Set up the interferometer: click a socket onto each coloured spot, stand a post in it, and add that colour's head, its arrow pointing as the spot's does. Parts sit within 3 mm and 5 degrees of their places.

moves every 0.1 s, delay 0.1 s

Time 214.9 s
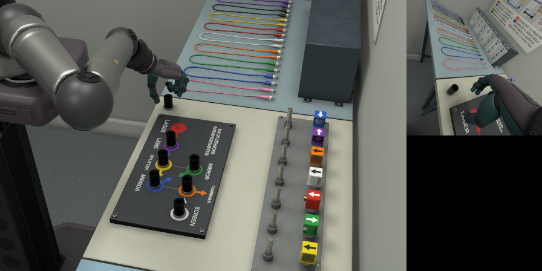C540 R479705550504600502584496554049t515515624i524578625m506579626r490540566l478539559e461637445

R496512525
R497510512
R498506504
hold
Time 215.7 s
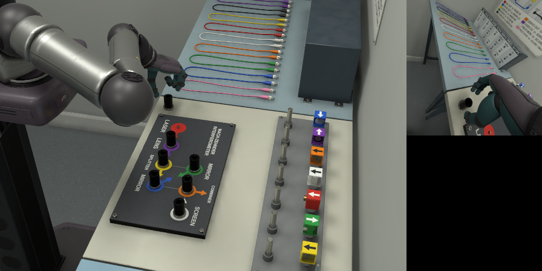C540 R478709557503600502584497554048t515515624i524578625m506578626r490540566l478539559e468643452

R501525500t500505500i500495500m500494500
R500524500t500504500i500495500m500494500
R499519500t500504500i500495500m500494500
R499513500t500504500i500495500m500494500
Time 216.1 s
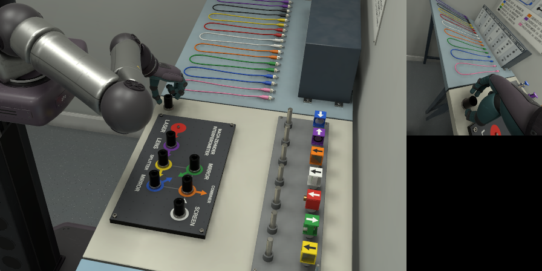C540 R479718557503600502584496554035t515521624i524571625m506570626r490540566l478539559e467649452

Rt500504500i500495500m500494500
Rt500504500i500495500m500494500
Rt500504500i500495500m500494500
Rt500505500i500495500m500494499
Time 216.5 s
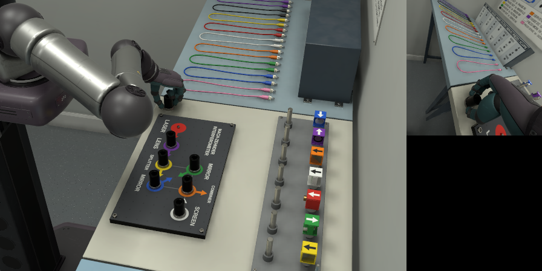C540 R479720557503600502584496554022t515526624i524564625m506562626r490540566l478539559e467650452

Rt499500500i500495500m500499499
Ri500494500
Rt500504499i500499499m500497499
Rt501510498i499499499m500495499r500500499
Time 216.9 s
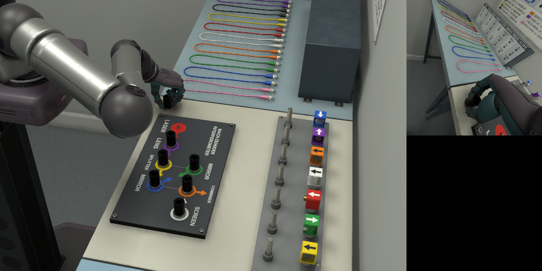C540 R479720557503600502584496554021t515525625i524559626m506561625r490540566l478539559e467650452

Rt501512498i499498499m500495499r500500497l501500497
R499500500
Rt501509498i499496499m500494498r500500497
R499499499r500500497l501501498
